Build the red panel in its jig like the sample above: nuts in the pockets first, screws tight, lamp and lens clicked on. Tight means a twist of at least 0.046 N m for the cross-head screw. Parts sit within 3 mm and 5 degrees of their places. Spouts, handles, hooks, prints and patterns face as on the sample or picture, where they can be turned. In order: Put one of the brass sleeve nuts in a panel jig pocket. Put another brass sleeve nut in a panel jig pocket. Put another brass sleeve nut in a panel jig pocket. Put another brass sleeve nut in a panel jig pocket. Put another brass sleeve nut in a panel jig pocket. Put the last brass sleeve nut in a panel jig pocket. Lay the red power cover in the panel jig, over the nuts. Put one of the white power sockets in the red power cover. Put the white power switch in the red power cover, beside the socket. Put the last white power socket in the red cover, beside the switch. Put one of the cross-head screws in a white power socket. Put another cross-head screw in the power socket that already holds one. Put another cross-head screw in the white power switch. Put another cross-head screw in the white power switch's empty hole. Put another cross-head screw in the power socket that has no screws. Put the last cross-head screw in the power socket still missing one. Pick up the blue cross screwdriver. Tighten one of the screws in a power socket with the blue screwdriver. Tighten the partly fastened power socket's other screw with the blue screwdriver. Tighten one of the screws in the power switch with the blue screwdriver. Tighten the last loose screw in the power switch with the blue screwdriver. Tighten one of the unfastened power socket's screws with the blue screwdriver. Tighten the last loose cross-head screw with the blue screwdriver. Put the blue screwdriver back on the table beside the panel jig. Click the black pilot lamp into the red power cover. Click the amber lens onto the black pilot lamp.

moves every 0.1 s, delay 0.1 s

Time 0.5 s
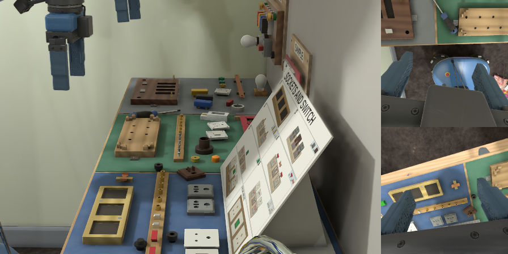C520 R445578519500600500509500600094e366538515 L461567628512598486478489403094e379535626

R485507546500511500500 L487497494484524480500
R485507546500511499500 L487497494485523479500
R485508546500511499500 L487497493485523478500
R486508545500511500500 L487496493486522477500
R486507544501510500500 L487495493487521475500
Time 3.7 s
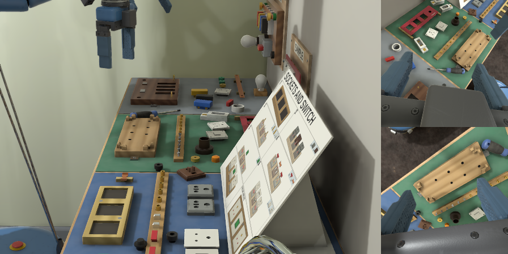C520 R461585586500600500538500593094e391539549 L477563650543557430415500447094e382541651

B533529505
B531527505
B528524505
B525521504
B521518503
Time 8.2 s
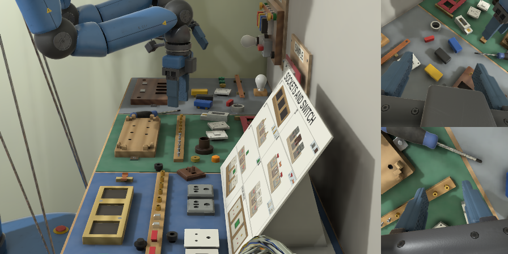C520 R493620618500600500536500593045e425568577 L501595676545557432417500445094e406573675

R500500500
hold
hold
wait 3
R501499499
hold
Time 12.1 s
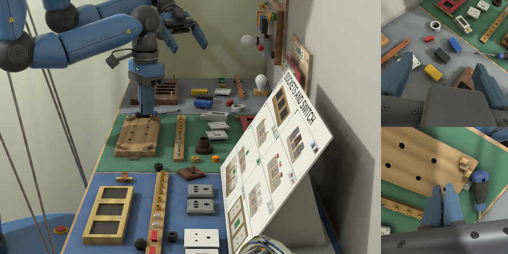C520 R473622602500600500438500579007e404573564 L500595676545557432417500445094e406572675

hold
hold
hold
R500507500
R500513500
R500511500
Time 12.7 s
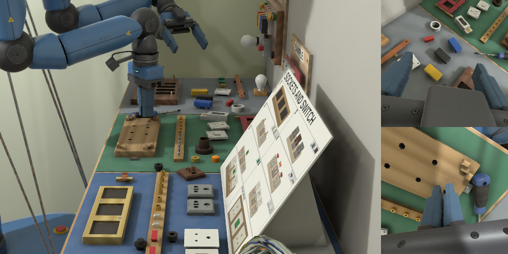C520 R473624602499600500437500578007e404573564 L500595676545557432417500445094e406572675

R500507500
R500505500
R500505500
R500504500
R500502500
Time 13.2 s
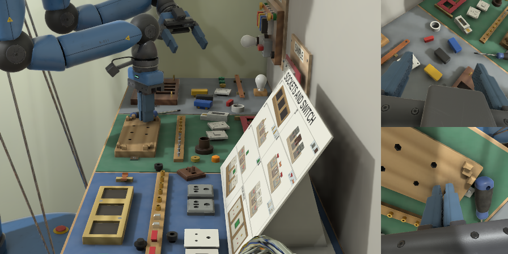C520 R474626602500600500438500578007e404573564 L500595676545557432417500445094e406572675

L501501500
hold
hold
R500502499500494500500
R500501499500490500500
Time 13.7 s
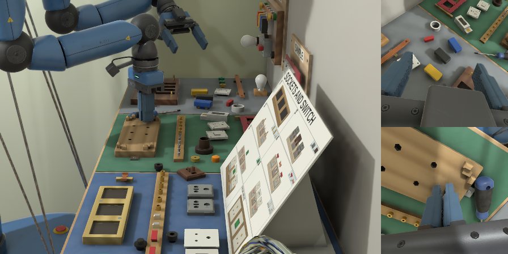C520 R474626602500600500437500577007e404573564 L500595676545557432417500445094e406573675

R500501499500498500500
R500501500500509500500
R500501501500514500500
R500500501500513500500
R500500501500505500500
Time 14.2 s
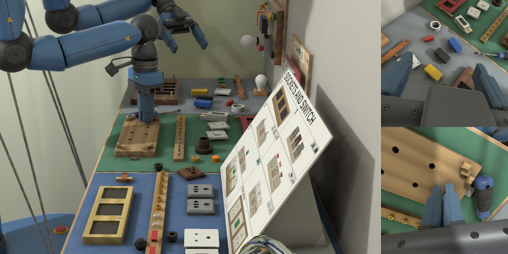C520 R473626603500600500443500582007e404573564 L500595676545557432417500445094e406573675

R500501500500497500500
R501502499500494500500
R501503499500493500500
R501501499
R500499499
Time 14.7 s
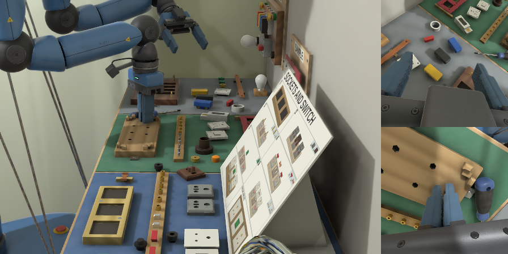C520 R473627602500600501438499578007e404573564 L500595676545557432417500445094e406572675

hold
R500499500
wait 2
R500500500500500500510
R500500500500500500507
hold
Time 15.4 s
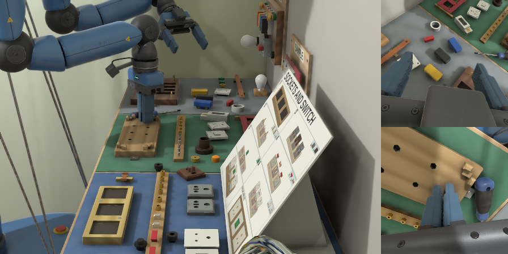C520 R473627602500600500438499578007e404573564 L500595676545557432417500445094e406573675

hold
hold
hold
hold
hold
R500490500
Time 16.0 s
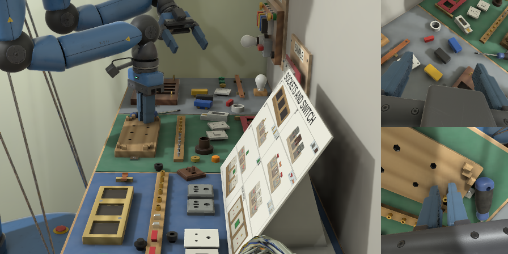C520 R473627602500600500438499578014e404573564 L500595676545557432417500445094e406573675

R503482501500502500500
R518484506500514499500
R534491513500527500500
R542496516500533500500
R543499516500534500500
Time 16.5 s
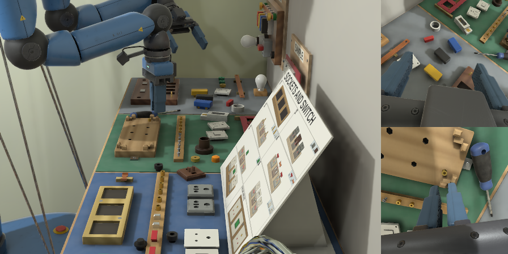C520 R483621606500600500462500592014e411572568 L500595676545557432417500445094e406573675

R534500513500527500500
R523499509500518500500
R511499504500510499500
R502499501500503499500
hold
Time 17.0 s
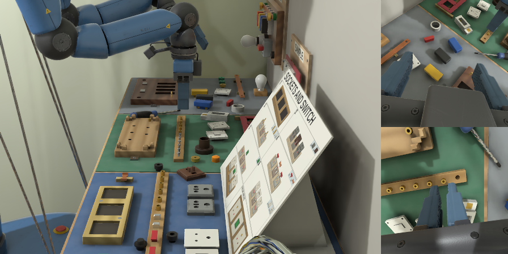C520 R497621612500600500499500600014e426568575 L500595676545557432417500445094e406573675

hold
R500504500
R500509500
R500514500
R500517499
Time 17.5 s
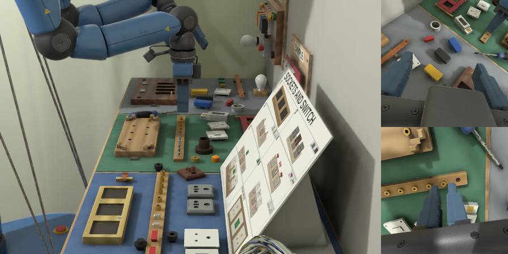C520 R497623612500600500498500600014e426568575 L500595676545557432417500445094e406573675

R500514499
R500508500
R500503500
hold
hold
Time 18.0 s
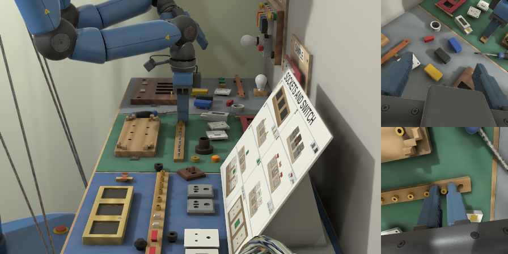C520 R497629612500600500498500600014e426569575 L500595676545557432417500445094e406573675

R500500500500500500486
hold
hold
hold
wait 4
R500490500
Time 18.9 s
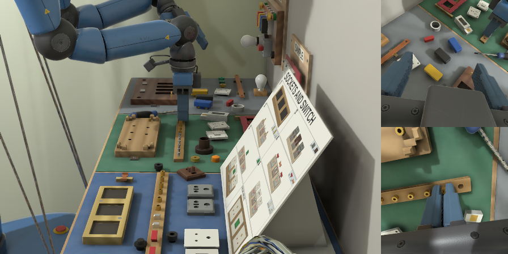C520 R497629612500600500498500600007e426569575 L500595676545557432417500445094e406573675

R497481499
R485480492
R471484484
R461491478
R455497475
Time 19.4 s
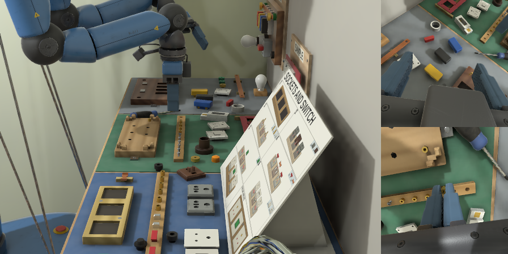C520 R488620607501600500498500600007e419571572 L500595676545557432417500445094e406573675

R455500475
R459502477
R471506484
R485510492
R495508497
